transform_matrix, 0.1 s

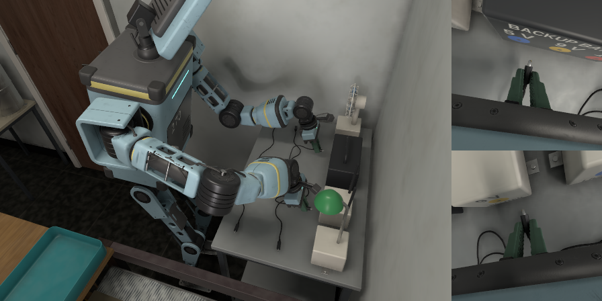R 545 -125 864, 35 8 -93, -13 -98 -13, 12. L 583 183 862, 34 -5 -94, -13 -99 1, 12. Base. Camera 517 -851 1818, -23 69 -68, 97 22 -9
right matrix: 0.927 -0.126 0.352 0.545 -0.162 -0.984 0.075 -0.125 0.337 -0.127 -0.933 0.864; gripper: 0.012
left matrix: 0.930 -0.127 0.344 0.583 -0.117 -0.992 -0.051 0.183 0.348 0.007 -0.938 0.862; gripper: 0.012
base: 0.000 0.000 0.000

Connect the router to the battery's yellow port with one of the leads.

right matrix: 0.928 -0.126 0.352 0.551 -0.162 -0.984 0.076 -0.110 0.336 -0.127 -0.933 0.859; gripper: 0.000
left matrix: 0.930 -0.127 0.344 0.586 -0.117 -0.992 -0.051 0.166 0.348 0.007 -0.938 0.857; gripper: 0.000
